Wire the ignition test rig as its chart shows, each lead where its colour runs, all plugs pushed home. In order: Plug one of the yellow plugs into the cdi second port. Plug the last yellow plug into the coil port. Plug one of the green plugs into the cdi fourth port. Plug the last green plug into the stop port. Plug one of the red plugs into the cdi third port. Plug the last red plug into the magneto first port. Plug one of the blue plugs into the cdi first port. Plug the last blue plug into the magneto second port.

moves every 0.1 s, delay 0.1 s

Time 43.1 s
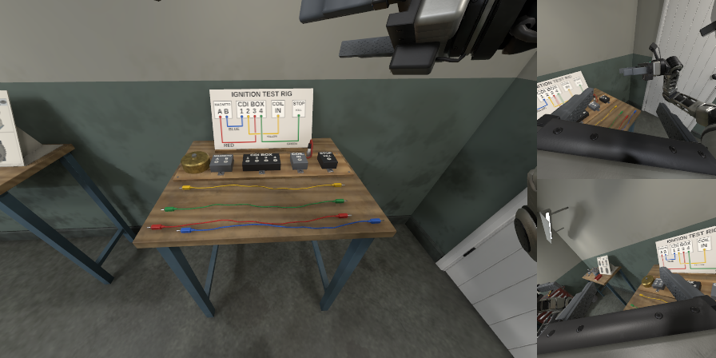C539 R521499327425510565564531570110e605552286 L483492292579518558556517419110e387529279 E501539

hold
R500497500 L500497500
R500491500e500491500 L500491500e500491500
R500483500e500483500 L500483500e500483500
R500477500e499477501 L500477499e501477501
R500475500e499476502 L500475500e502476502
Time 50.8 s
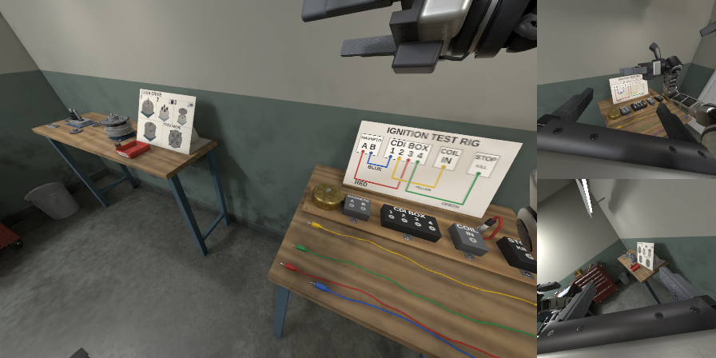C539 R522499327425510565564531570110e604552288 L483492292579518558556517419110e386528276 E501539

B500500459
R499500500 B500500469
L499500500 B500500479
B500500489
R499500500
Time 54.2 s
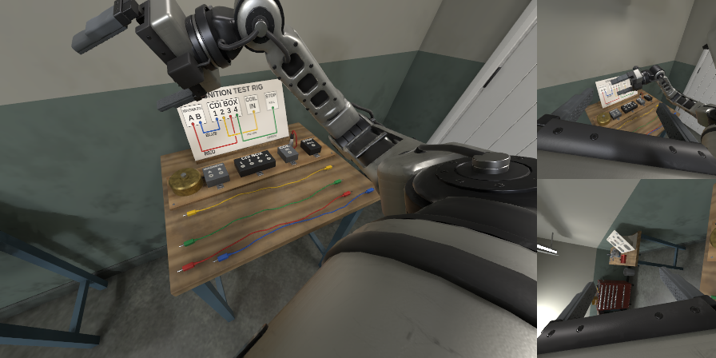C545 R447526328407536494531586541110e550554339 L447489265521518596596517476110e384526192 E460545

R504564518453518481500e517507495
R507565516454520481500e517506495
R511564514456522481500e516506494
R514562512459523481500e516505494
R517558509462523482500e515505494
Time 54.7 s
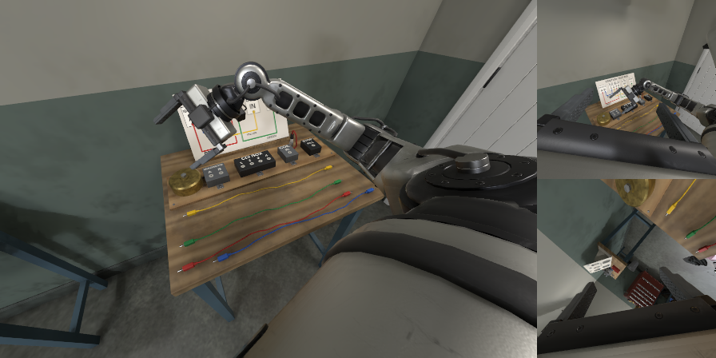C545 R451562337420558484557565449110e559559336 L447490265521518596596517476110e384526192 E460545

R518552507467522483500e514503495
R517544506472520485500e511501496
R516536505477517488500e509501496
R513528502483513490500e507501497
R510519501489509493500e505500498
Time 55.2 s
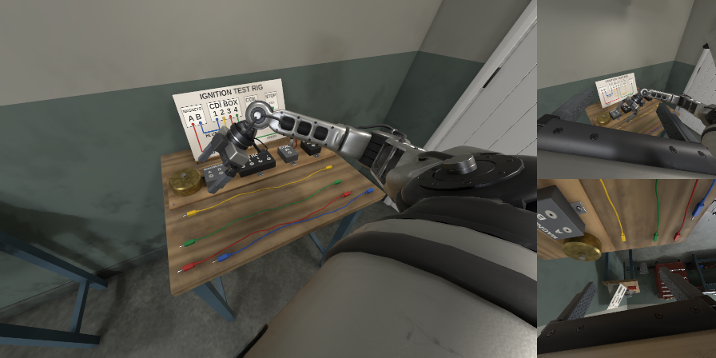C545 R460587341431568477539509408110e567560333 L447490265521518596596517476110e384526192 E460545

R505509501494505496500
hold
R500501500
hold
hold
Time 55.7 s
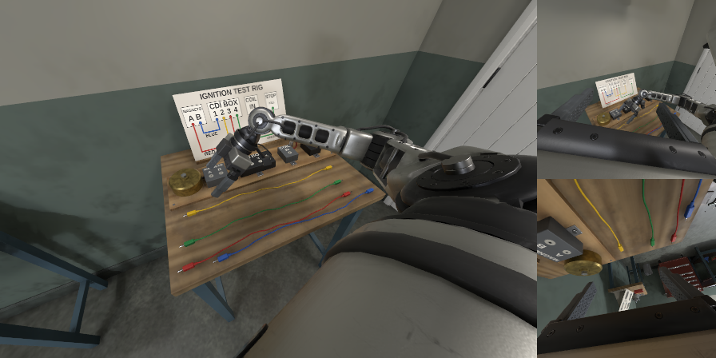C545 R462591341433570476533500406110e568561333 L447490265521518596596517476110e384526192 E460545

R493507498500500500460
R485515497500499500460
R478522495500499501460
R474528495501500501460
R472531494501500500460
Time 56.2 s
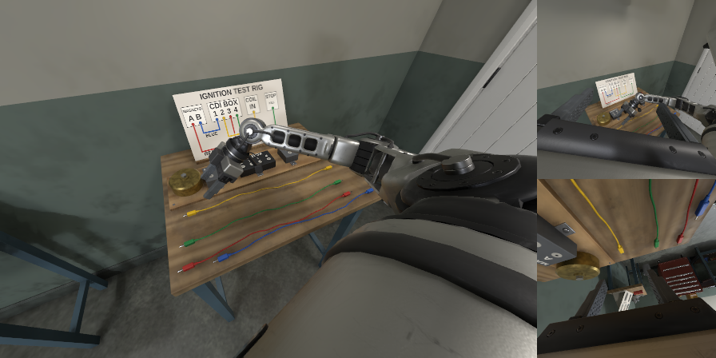C545 R455598339432569475534500406055e563564333 L447490265521518596596517476110e384526192 E460545

R472529494500500500484
R477523495
R485517497
R491511498
R495506499
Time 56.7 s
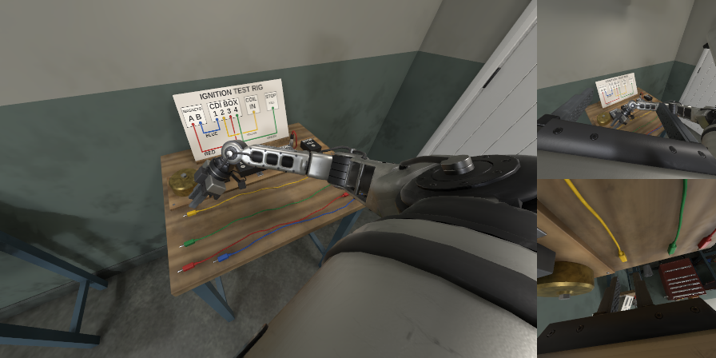C545 R443611337432569475535500406024e550572331 L447490265521518596596517476110e384526192 E460545

hold
hold
R500500500
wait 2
R498505500500498500500
R496511499500497500500
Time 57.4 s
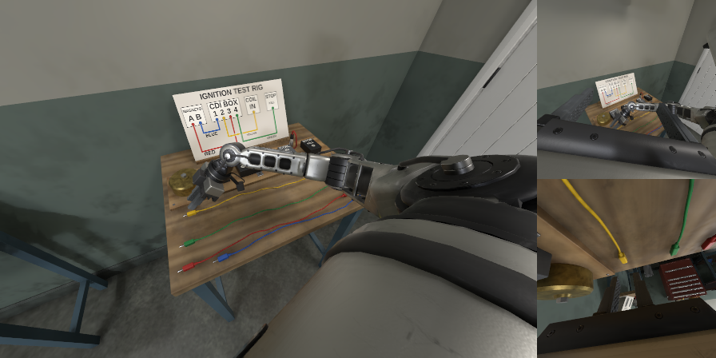C545 R442613337432569475535500406024e549573330 L447490265521518596596517476110e384526192 E460545

R495516499500496499500
R496518499500496499500
R498516499
R500514499
R500510500
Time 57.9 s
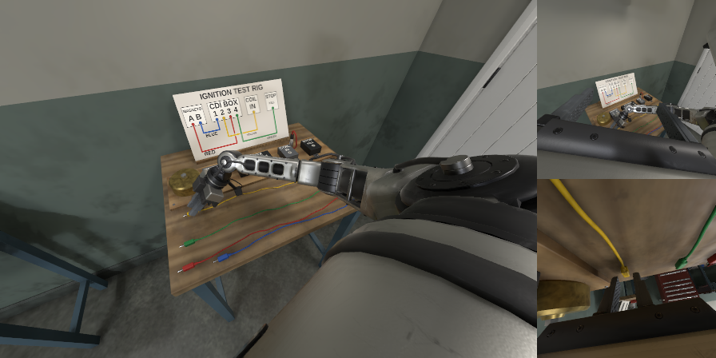C545 R440621336434570471540500408024e544575329 L447490265521518596596517476110e384526192 E460545

R500506500
R500503500
hold
hold
R500500500500500500476
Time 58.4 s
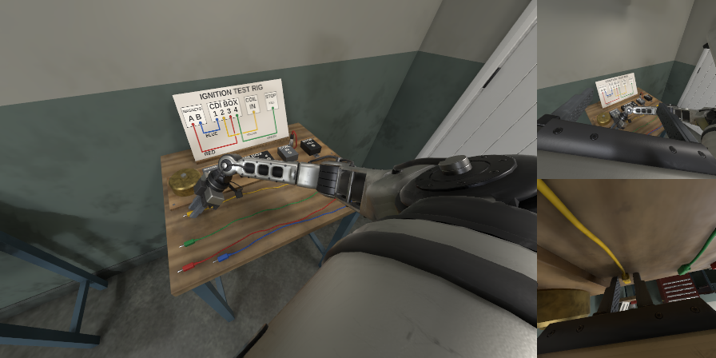C545 R440624336434570472540500408024e543577328 L447490265521518596596517476110e384526192 E460545

hold
hold
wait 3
R503488502502499501500
R506476503506498503500
R507469503514495507500
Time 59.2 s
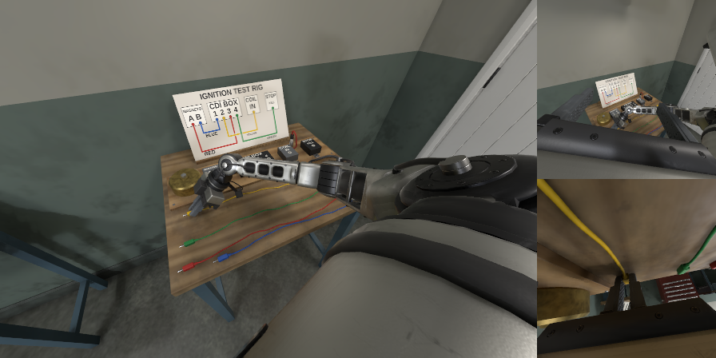C545 R440622336434570472540501409011e545576328 L447490265521518596596517476110e384526192 E460545

R508467503522492510500
R511467505527492509500
R514469508528492507500
R517473513528492505500
R519479518528492504500
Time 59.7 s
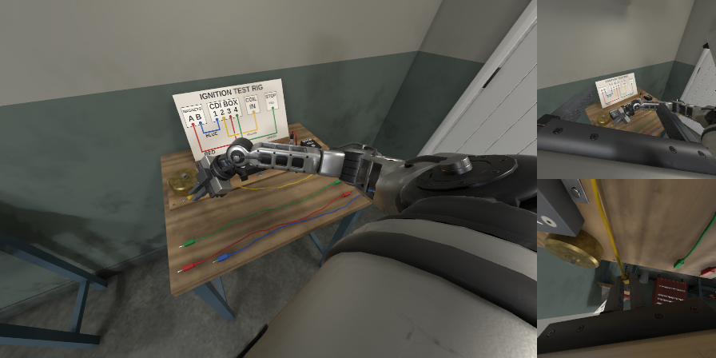C545 R446604339427567492548543424011e558569332 L447490265522518596596517476110e384526192 E460545

R522486522528492501500
R524492524528493498500
R524495525528493496500
R524496525528493494500
R525496525527494491500
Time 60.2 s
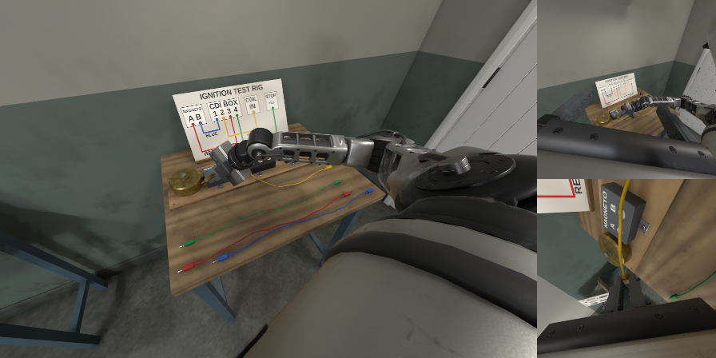C545 R458597351426565517557574466011e571561332 L447490265521518596596517476110e384526192 E460545

R525496526527494489500
R524496526526493487500e511484501
R525496526524493485500
R525496527522493482500
R525496527521493480500
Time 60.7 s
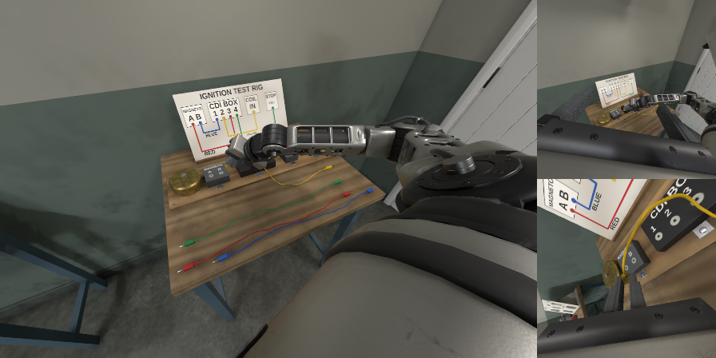C545 R472594365437566541575565511011e578553331 L447490265521518596596517476110e384526192 E460545

R526497527520493479500
R525499527518492478500
R520508527516491477500
R515516526514492477500
R506520518509494483500
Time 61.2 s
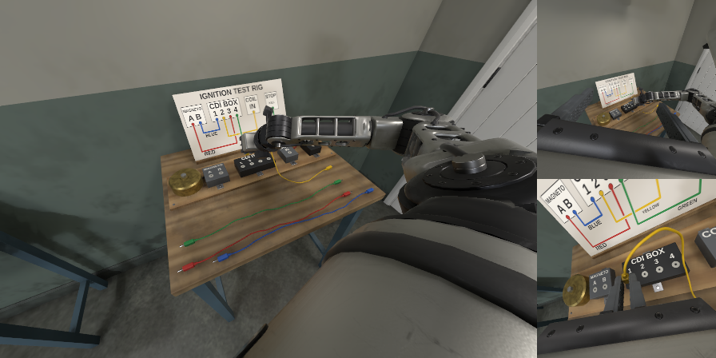C545 R486594380457569558589520541011e579549332 L447490265521518596596517476110e384526192 E460545

R499520510505497490500
R498515505502499495500
R499510503
hold
R499501500
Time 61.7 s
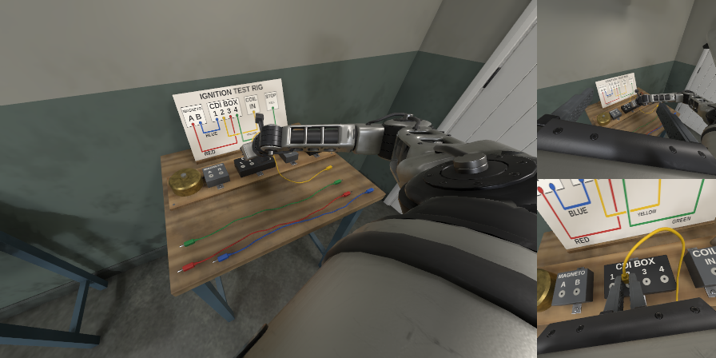C545 R487603387467571562588499548011e574553333 L447490265521518596596517476110e384526192 E460545

R499500500
hold
hold
hold
R501502500
R501504499
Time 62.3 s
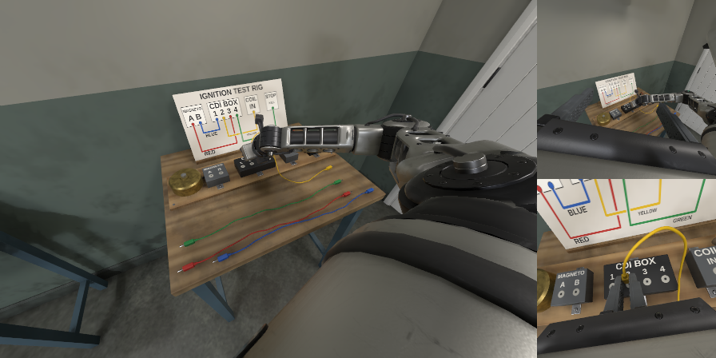C545 R487604387467571562588500548011e574553334 L447490265521518596596517476110e384526192 E460545

R501505500
R500505500
R500506500
R500506499
R500506499e499499501
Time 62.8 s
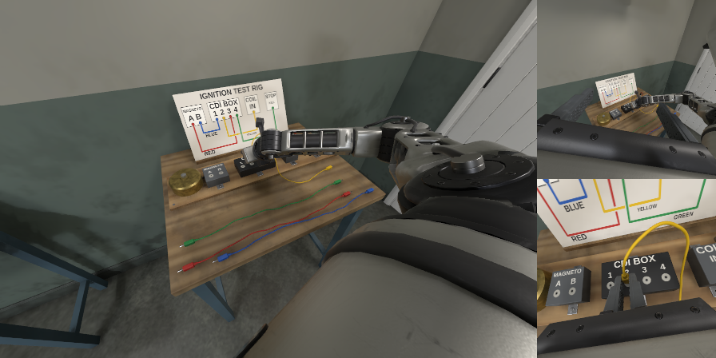C545 R487607387467571562588500547011e574554333 L447490265521518596596517476110e384526192 E460545

R500506499
R501507499
R501508499
R501509499
R501509499
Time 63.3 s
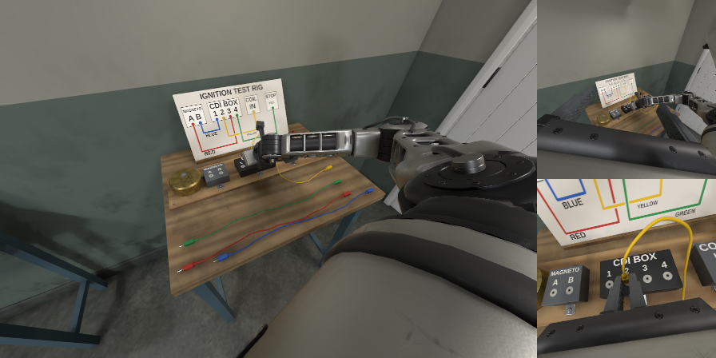C545 R487609387466570563588500548011e573554333 L447489265521518596596517476110e384526192 E460545

R501511499
R501513499
R501514499
R501515499
R501515499
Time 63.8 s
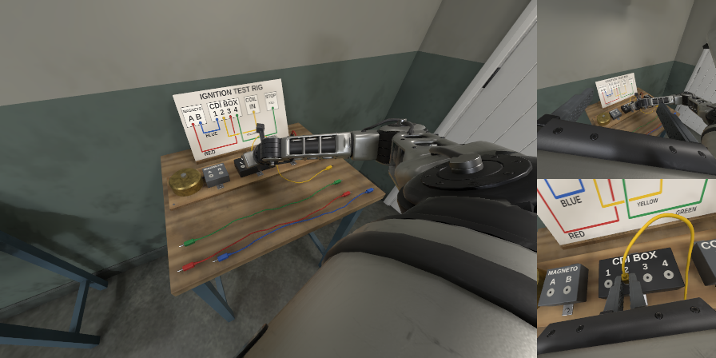C545 R487610387466569563588500547011e573555333 L447490265521518596596517476110e384526192 E460545

R501517499
R501520499
R500502502499500500500
R500502500498500499500
hold
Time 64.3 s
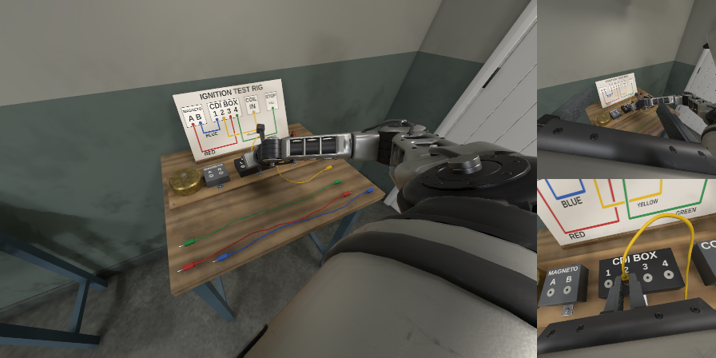C545 R487610386466569564588500547011e573555333 L447490265521518596596517476110e384526192 E460545

hold
hold
hold
R501501499498500499500
R501500499
hold
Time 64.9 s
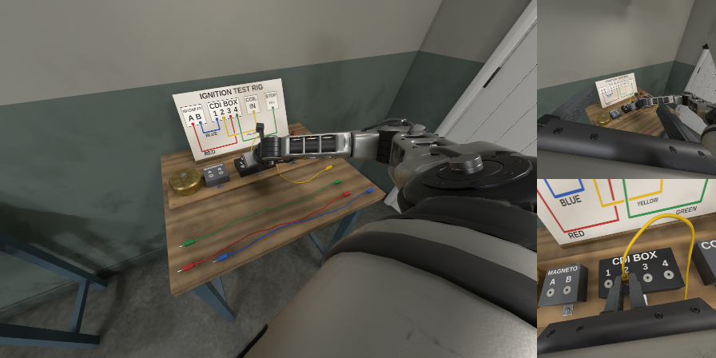C545 R487610386466570563588500547011e573555333 L447489265521518596596517476110e384526192 E460545

hold
R500500500500500500500
hold
hold
hold
R500500500500500500511
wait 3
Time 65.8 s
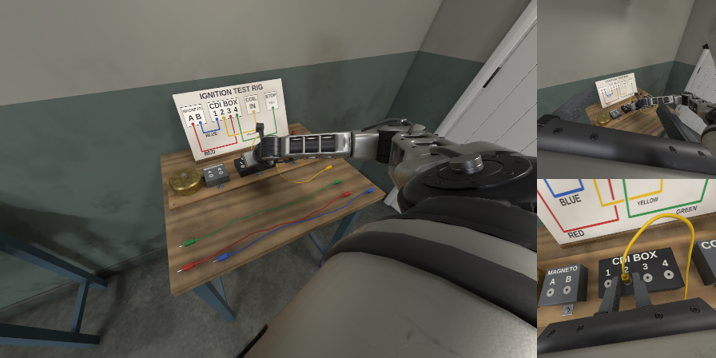C545 R487610386466570563588500547022e573555333 L447489265521518596596517476110e384526192 E460545

R502496496
R507487488499500500500
R512479481501499496500
R516475479506496486500
R519477481510493478500
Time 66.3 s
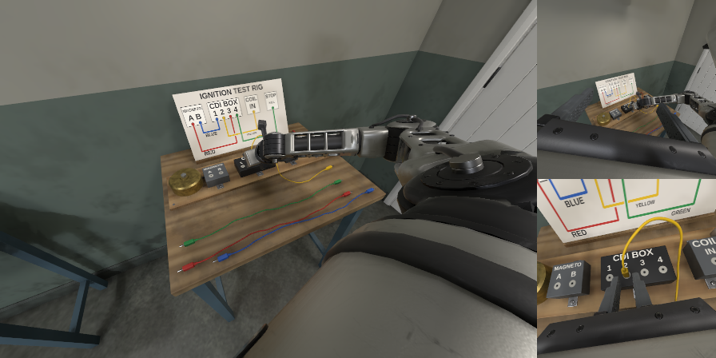C545 R490605382468571563588498548022e577552332 L447489265521518596596517476110e384526192 E460545

R526483486510492474500
R532489493508492472500
R535496499506492471500
R536501503504492471500
R536504505501493471500
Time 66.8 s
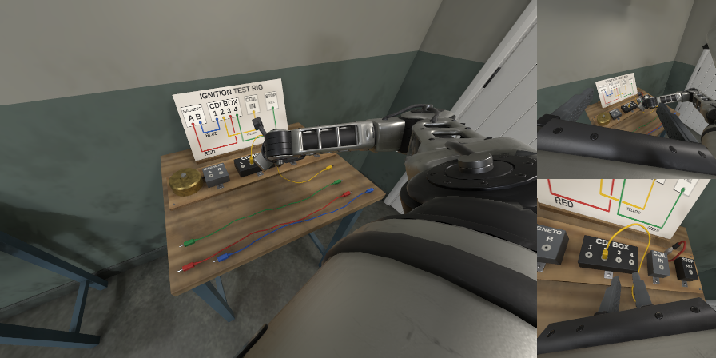C545 R505597376492570571567451556022e580547332 L447489265521518596596517476110e384526192 E460545

R536504507499493471500
R535504507497493471500
R534504506494493471500
R534504507492493472500
R534504507490493473500
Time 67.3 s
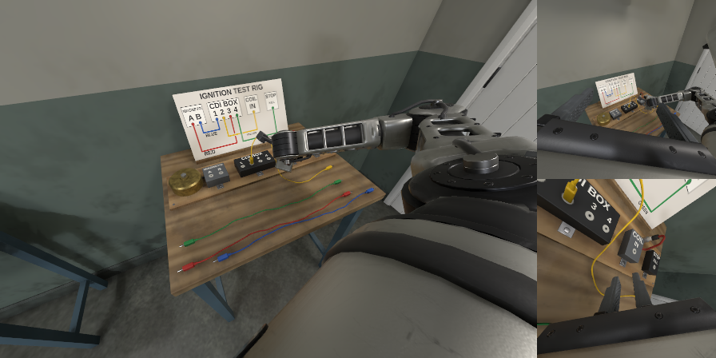C545 R524599379521569570523427565022e583544331 L447489265521518596596517476110e384526192 E460545

R534504506488493473500
R533505506486493474500
R533505507485494475500
R532506508483494477500
R531509508480494478500
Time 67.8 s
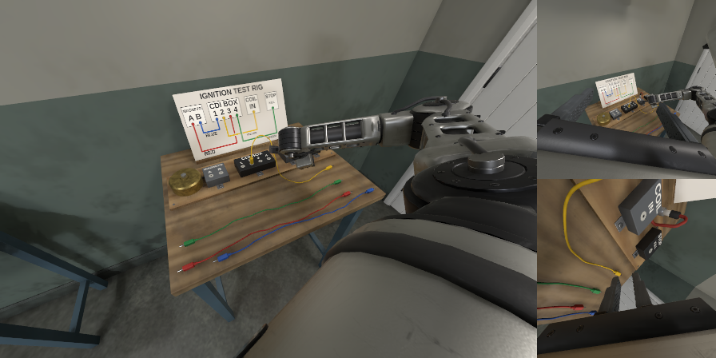C545 R543601383547567558479445581022e583543331 L447489265521518596596517476110e384526192 E460545

R530511509479494480500
R527514510478494482500e491502505
R524516510479495485500e489502506
R520515510485496490500
R515512508492498495500
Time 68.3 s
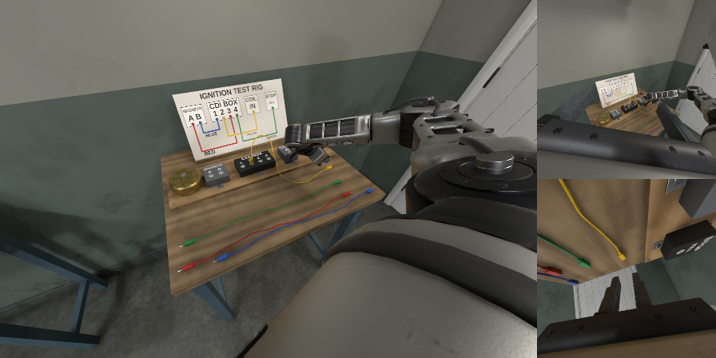C545 R559608388566565537458492590022e580544333 L447489265521518596596517476110e384526192 E460545

R510508505497499498500
R505505502
R502502501
hold
hold
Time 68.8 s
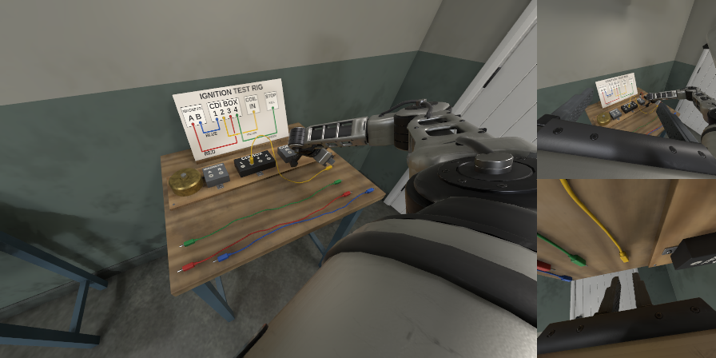C545 R564612390568565534455501589022e579545333 L447489265521518596596517476110e384526192 E460545

R500500500
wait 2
R502506502500498500500
R503511503500496500500
R503515503500496500500
R502518502500496500500
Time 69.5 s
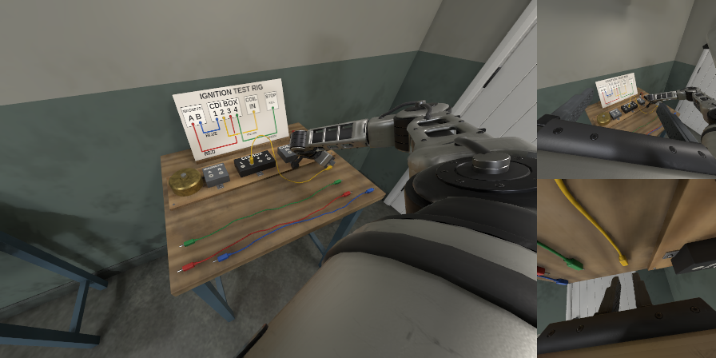C545 R565615391567565536452501588022e579546333 L447489265521518596596517476110e384526192 E460545

R501517501
R501513500
R500509500
R500506500
R500503500
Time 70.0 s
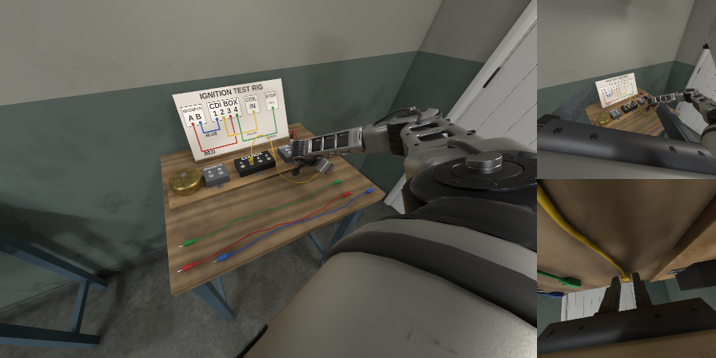C545 R566623392566565538450501586022e577549333 L447489265521518596596517476110e384526192 E460545

hold
R500500500500500500478
hold
hold
hold
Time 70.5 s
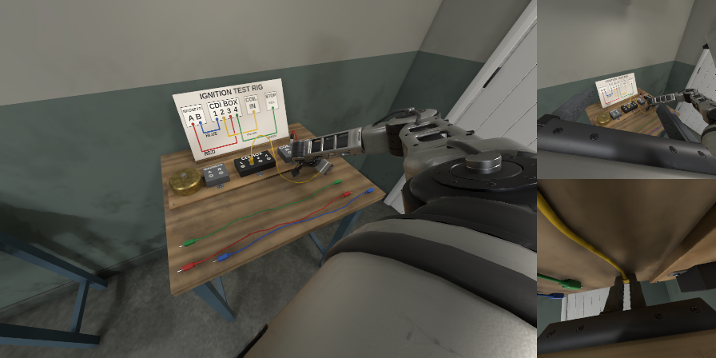C545 R566623392566565538450501586011e577549333 L447489265521518596596517476110e384526192 E460545

hold
hold
R498491499503501502500
R496481497508502505500
R495476496515504509500
R495475496521506514500
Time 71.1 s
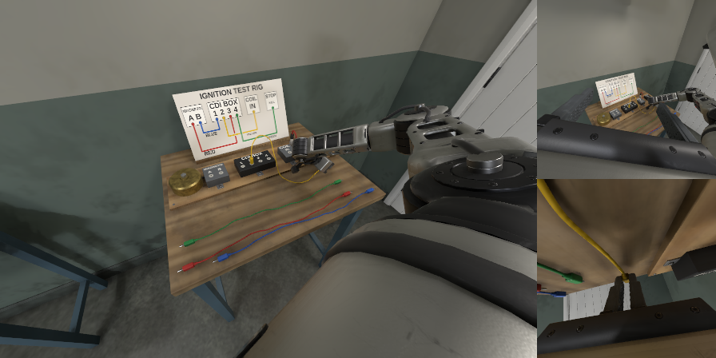C545 R564618391563565542452490587011e580547332 L447489265521518596596517476110e384526192 E460545

R495476497522507517500
R495477497521508519500
R493478498520508520500
R490479500519507522500
R486481502517507523500
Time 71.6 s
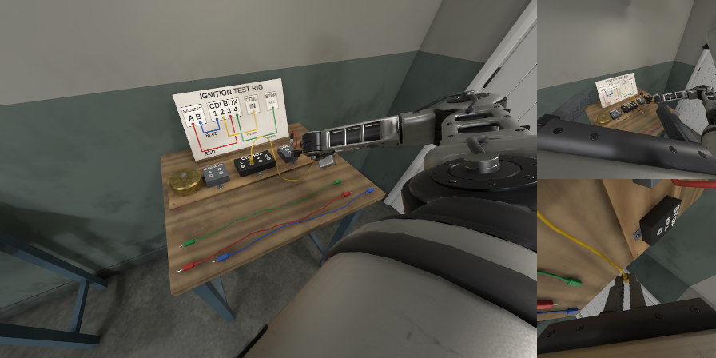C545 R561605389548563561476443579011e591539326 L447489265521518596596517476110e384526192 E460545

R484483503515507524500
R481486506513507526500
R480490507511507527500
R478492508508507527500
R477494509506508528500
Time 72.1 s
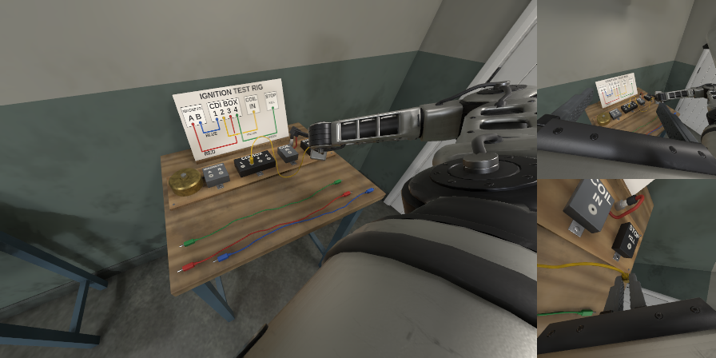C545 R551597392526565572520424561011e596534322 L447489265521518596596517476110e384526192 E460545

R476495510504508528500
R476495510502508528500
R476496509500509528500
R475497509498509528500
R475499510495509528500
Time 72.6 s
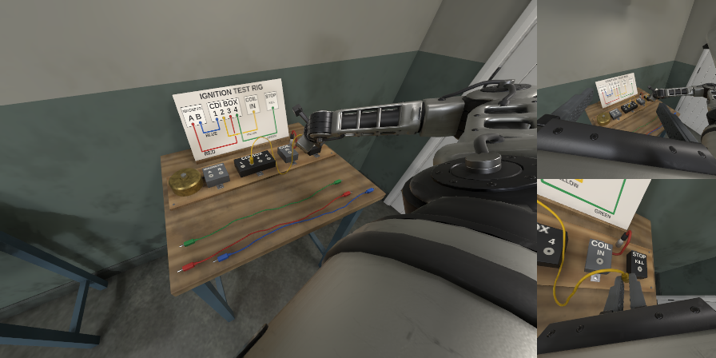C545 R537594397502569572567445551011e596534322 L447489265521518596596517476110e384526192 E460545

R476503511493510527500
R480510511491511526500
R485517510490510524500
R491518509492508518500
R496516506494506511500
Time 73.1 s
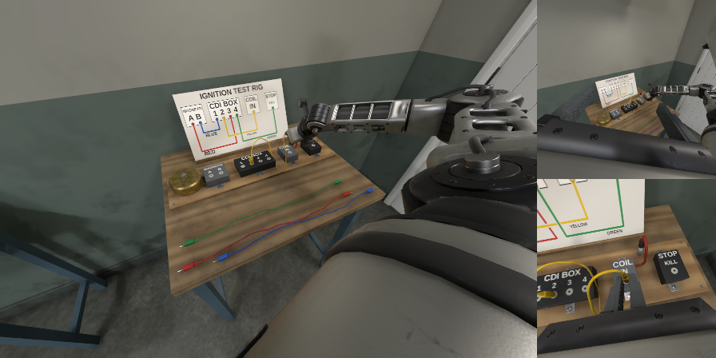C545 R527599403479575563592492539011e592537325 L447489265521518596596517476110e384526192 E460545

R498512504
R499508502499500501500
R500505501
hold
hold
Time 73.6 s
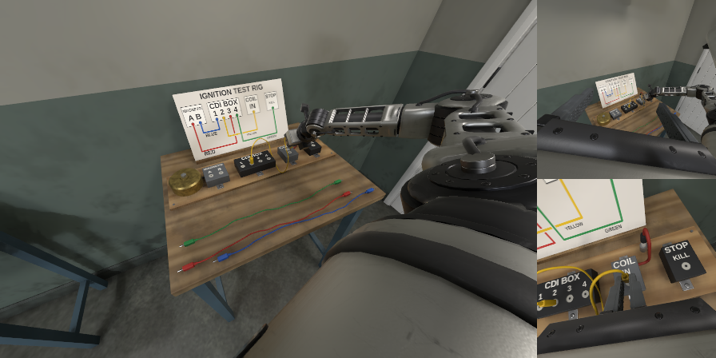C545 R526604405476576561593500536011e590539327 L447489265521518596596517476110e384526192 E460545

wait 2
R500500500
R499501500
R499503499
R500505499
R500506500
R500506500
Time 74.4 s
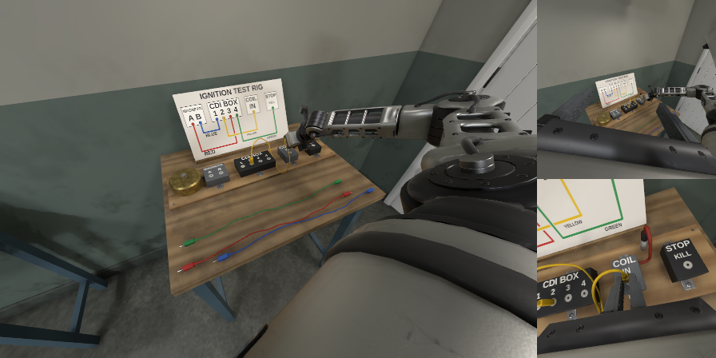C545 R526606405476576561593500536011e590539327 L447489265521518596596517476110e384526192 E460545

R500506500
R501506499
R501507499
R501509499
R501510499e498498502
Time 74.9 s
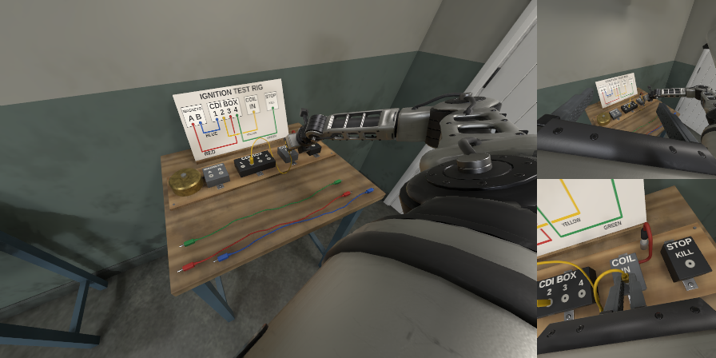C545 R526608405476575561593500536011e590540327 L447490265521518596596517476110e384526192 E460545

R501510499e497498503
R501511499499500499500e498503501
R501513499e498504501
R501515499
R501515499
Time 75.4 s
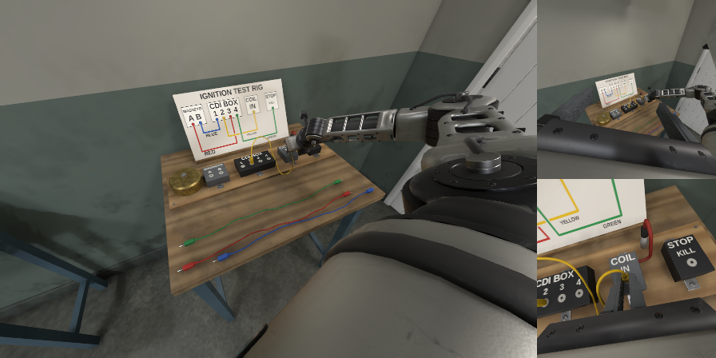C545 R526610405476574563593500536011e589540328 L447489265521518596596517476110e384526193 E460545

R501516498
R500519499
R500521499
R500503501498500500500
R500503500
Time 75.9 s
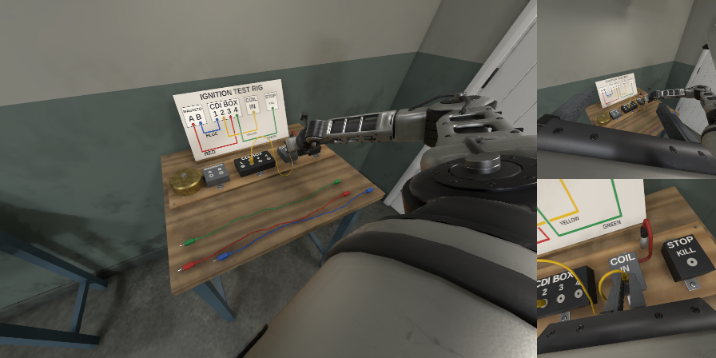C545 R526610406475573563593500536011e589540329 L447489265521517596596517476110e384526193 E460545

hold
hold
R500503500499500499500
hold
R500502499498499499500
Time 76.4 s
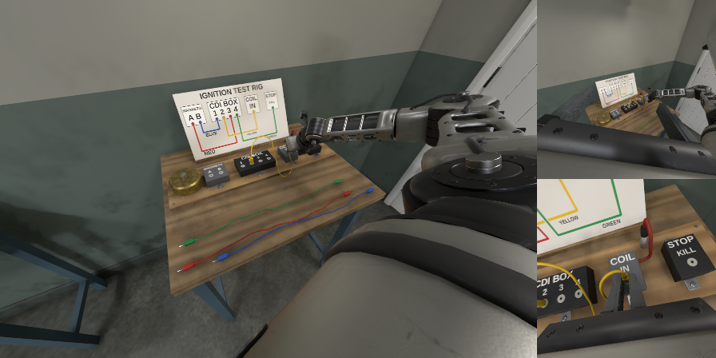C545 R526610405476575562593500536011e589540327 L447489265521518596596517476110e384526192 E460545

R500501499
R500500498
hold
hold
R500500500500500500500
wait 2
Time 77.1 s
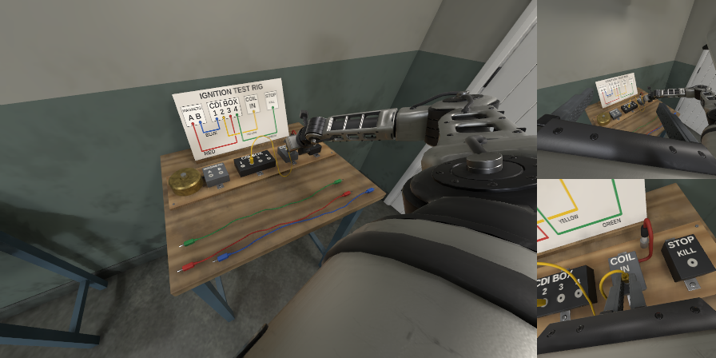C545 R526610405476575561593500537011e589540328 L447489265521518596596517476110e384526192 E460545

hold
R500500500500500500511
hold
hold
hold
hold
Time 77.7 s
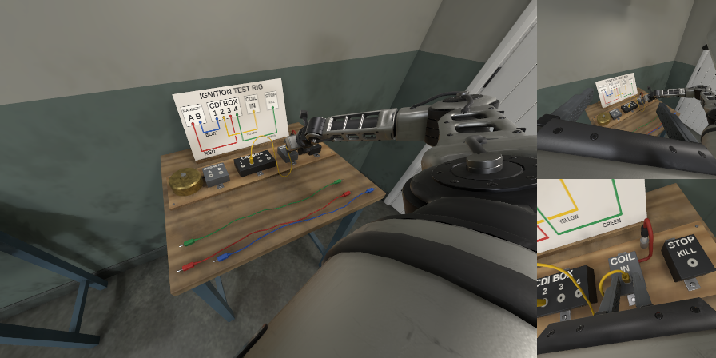C545 R526610405476575561593500537022e589540327 L447489265521518596596517476110e384526192 E460545

R502493494499500500500
R505484486
R506474476499502504500
R505468468497504509500
R496473462494506516500
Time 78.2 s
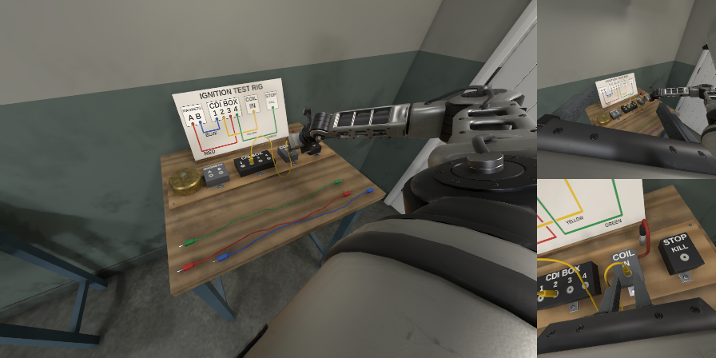C545 R527603398475575561593503536022e594535324 L447489265521518596596517476110e384526192 E460545

R481484459490507521500
R471495460487508523500
R466502462485508523500
R465505462484508522500
R464504463482507521500
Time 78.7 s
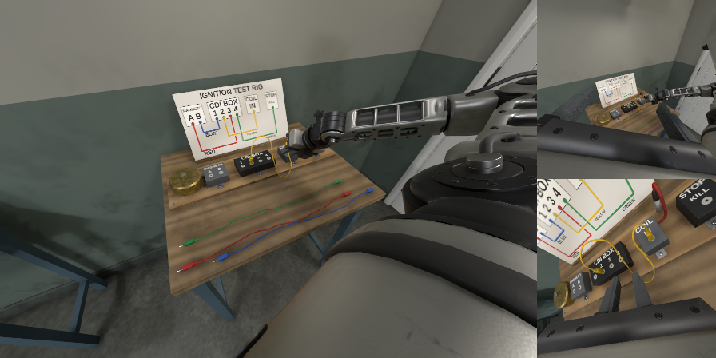C545 R517595377455573551589542518022e601529317 L447489265521518596596517476110e384526192 E460545

R464504463480507519500
R465504463478507517500
R466504464477506514500
R466504465476506513500
R466504465475506511500
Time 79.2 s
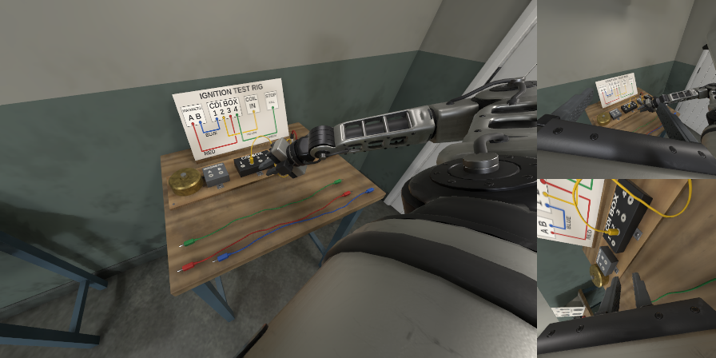C545 R497597357436570531569571484022e597533321 L447489265521518596596517476110e384526192 E460545

R466504464474506508500
R467504464474506506500
R467503465473506504500e476514516
R467503466473506501500e473514517
R466503466473506499500e470517516
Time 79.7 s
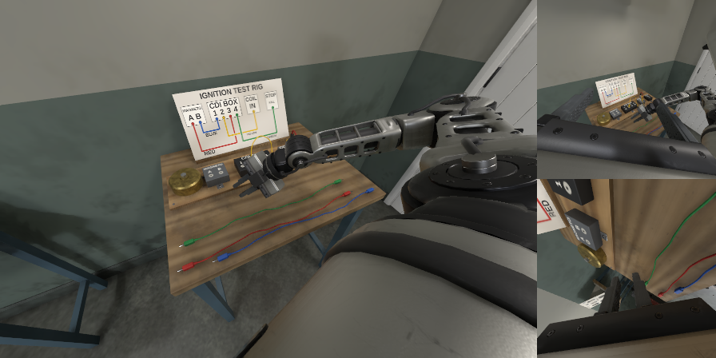C545 R479600337427569504554561442022e587541329 L447489265521518596596517476110e384526192 E460545

R466505466473506497500e467518515
R466507467474506495500
R466511470474506493500
R465517473475506491500
R469519479482504492500
